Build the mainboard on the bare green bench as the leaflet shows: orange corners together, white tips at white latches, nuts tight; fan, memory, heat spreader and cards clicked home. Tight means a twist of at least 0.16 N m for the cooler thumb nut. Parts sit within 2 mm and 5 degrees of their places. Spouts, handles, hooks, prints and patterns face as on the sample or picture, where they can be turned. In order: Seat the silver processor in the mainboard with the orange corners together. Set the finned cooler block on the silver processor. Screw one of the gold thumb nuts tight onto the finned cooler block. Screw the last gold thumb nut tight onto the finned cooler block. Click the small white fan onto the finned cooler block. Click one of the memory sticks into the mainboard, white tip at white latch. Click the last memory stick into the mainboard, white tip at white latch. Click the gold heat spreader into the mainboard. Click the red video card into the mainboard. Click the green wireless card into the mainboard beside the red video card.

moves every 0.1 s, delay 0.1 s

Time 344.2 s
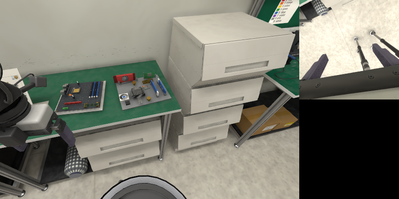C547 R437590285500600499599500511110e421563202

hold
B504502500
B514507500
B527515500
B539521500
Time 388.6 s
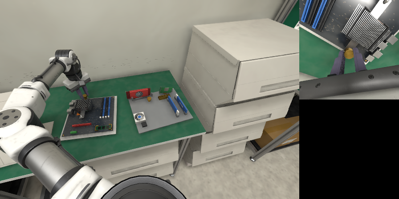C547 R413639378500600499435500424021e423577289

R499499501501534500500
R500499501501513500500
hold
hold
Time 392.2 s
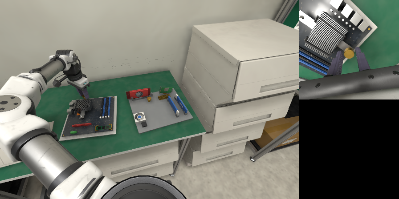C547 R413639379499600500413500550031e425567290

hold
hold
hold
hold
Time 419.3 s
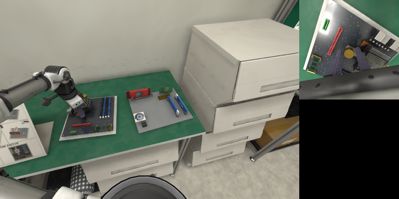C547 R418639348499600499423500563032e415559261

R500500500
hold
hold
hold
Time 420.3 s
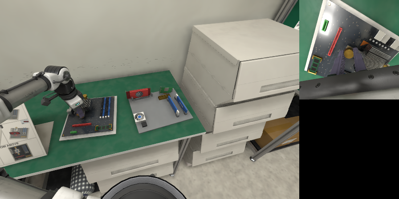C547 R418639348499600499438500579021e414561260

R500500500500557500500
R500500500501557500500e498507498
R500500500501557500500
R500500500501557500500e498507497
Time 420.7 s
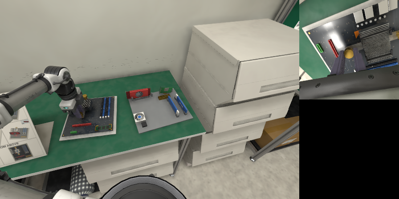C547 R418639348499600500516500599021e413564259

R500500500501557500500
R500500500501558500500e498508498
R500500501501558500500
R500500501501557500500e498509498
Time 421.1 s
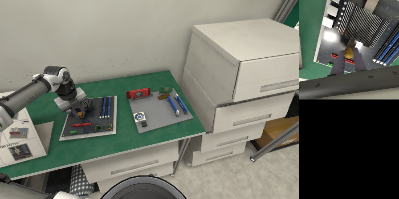C547 R418639348499600500584501554021e412567259

R500500501501557500500
R500500501501557500500e499505499
R500499501501557500500
R500499501501557500500e499506498
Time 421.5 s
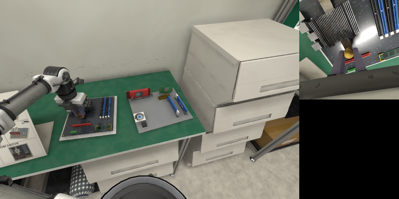C547 R418640348500600500599500485021e412570258

R500499501501557500500
R500499501501558500500e499506498
R501499501501558500500
R501499501501557500500e500502501
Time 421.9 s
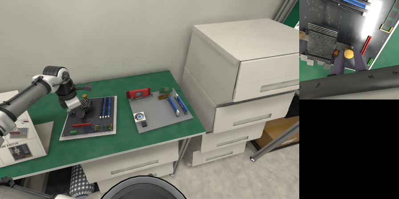C547 R418639348500600500555500417021e412572258

R501499501501557500500
R501499501501557500500e499505499
R501499501501557500500
R501499500501558500500e500501501
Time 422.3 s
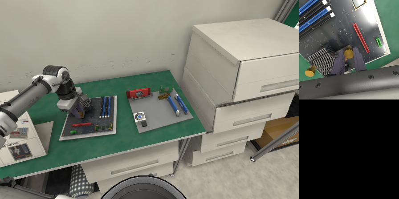C547 R418640348500600499466499406021e411576258

R501499500501558500500
R501499500500558500500e500503500
R501499500500554500510
R501499500500534500500
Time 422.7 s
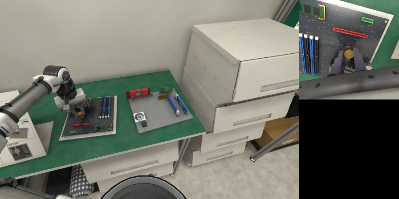C547 R418639348500600499408499462021e411576258

R501499500500513500500
hold
R499501500500497500500
R499501500500479499500e500497499
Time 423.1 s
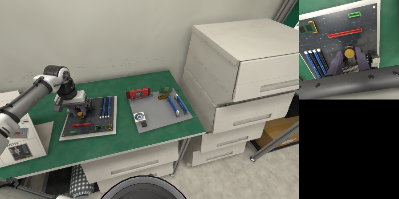C547 R418639348500600499402500481031e411577259

R500500500500459499500
R500500500500449500500e500496498
R500500500500448500500
R500500500500447500500e500496498
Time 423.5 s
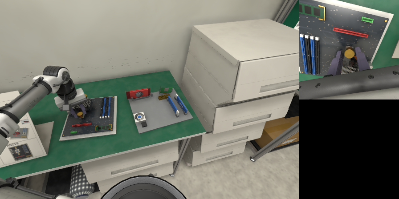C547 R418640348501600500422500438031e411576258

R500500500500447500500
R500500500499447500500e501493501
R500500500500448499500
R500500500500448499500e500496498
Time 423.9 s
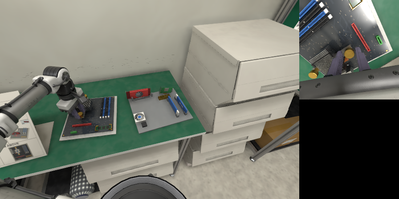C547 R418640348500600500487500401031e411574258

R500500500500451500500
R500500500499468500500
hold
R500500500500498500500
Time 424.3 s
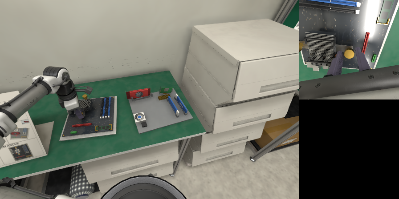C547 R418640348501600500549500413031e411573258

R500500500500500500469
hold
hold
hold
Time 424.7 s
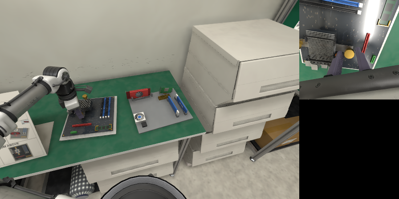C547 R418640348501600500551500414031e411574258

hold
hold
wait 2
R500500500501521500500e500499499
R500500500501543500500
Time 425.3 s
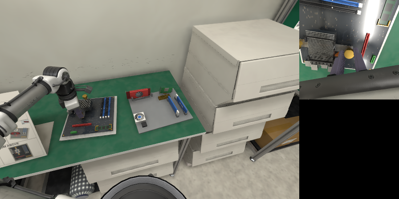C547 R418640348501600500549499413022e411573258

R500500500501553500500e500502501
R500500500500487500500
hold
hold
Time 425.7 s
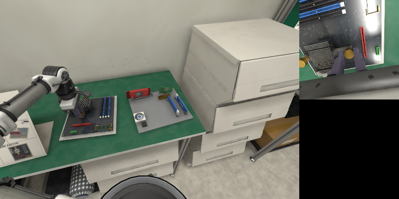C547 R418639348501600500527500404022e412573258

hold
hold
R500500500500508500500
R500500500500515500500
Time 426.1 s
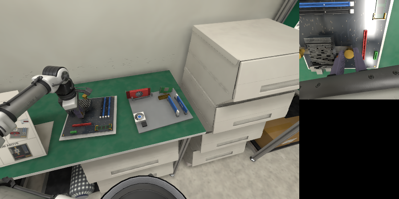C547 R418639348501600500532500405022e411573258

R500500500500513500500
R500500500500507500500
hold
hold
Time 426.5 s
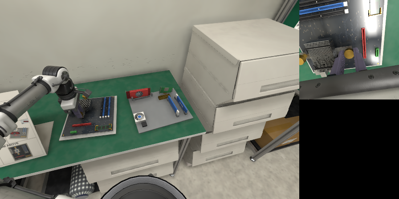C547 R418639348501600500522500402022e411574258

R500500500500501500510
hold
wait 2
R500500500500501500500
hold
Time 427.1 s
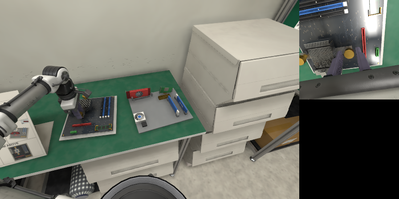C547 R418639348501600500521500402032e411574258

hold
hold
R500489500e501490501
R502479500500502500500
R513476500500508501500
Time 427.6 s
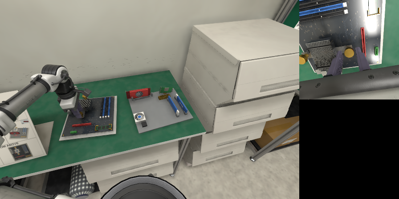C547 R418637348501600500520499402032e412573258

R528483501500517500534
R546493502500527500500e502497508
R558502503500535501500e503499514
R565506503501539501500e504502519
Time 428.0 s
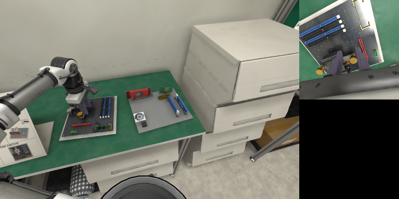C547 R435632349500600500484500401042e413569262

R567507503501540500500e506505525
R567507502500540500500e508504529
R566507502500540500500e511505534
R565507502500539500500e514505537
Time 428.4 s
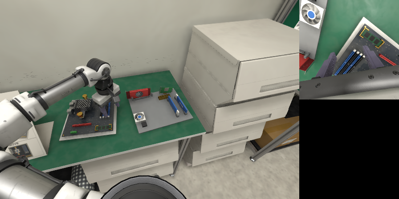C547 R460634350499600500437500422066e415570270

R561508503500536500500e515504536
R551510502500530500500
R539512501500524500500
R524514501500515500500
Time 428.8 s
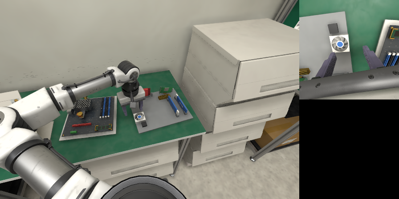C547 R484638351499600500408499462066e421572285

R511513501500507500500
R504508500
R501503500
hold
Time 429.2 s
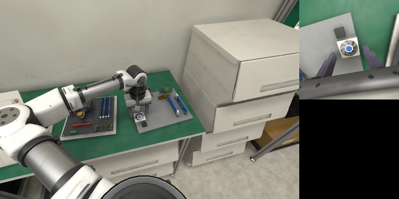C547 R488642351499600500404499471066e423576290

hold
R500510500
R500519500499500499500
R500519500e500508501
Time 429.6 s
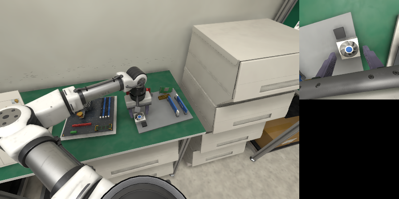C547 R488646351499600500404499471066e423578290

R500513500500500500500
R500507500
R500502500
hold
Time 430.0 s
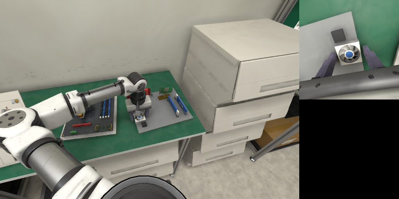C547 R488650351499600500404499471066e423579290

R499500500500500500460
R500500500500500500460
R500500500500500500460
hold
R500500500500500500460
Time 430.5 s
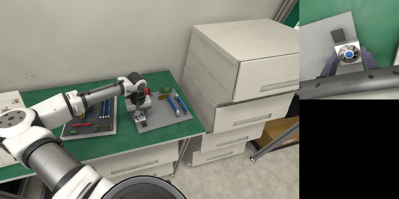C547 R488650351499600500404499471052e423579290

R500500500500500500490
R500500500500500500490
R500500500500500500490
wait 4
R498490500500499500500
R494479501500497500500
R479472504500488500500
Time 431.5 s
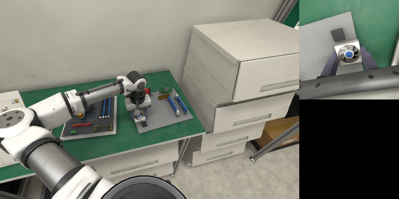C547 R487646351499600500405499469051e423578289

R462472507500479500500e490484480
R447478509500471500500e487486473
R439485511500466500500e489490475
R436490511499464500500e490493476
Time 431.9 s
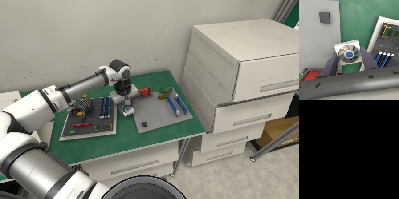C547 R467636355500600500424500435051e418572279

R435489511499464500500e493495482
R436490511500464500500e495495486
R436490512500464500500e497495490
R437490511500465501500e499495496
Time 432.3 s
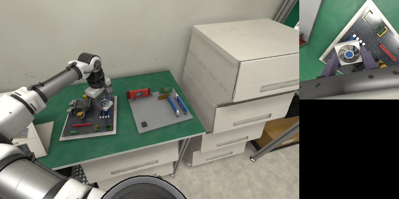C547 R443632359501600499461499408051e416571274

R441491510500466501500e500497499
R450496508500471501500e501498503
R460502507500478500500
R475507505500487501500
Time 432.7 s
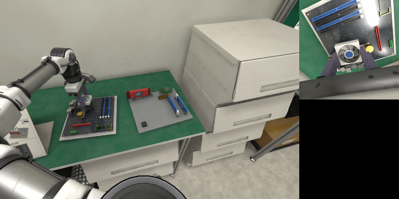C547 R418630363501600499509499400051e416570273

R489510502500494501500
R497508501
R500503500500499500500
hold
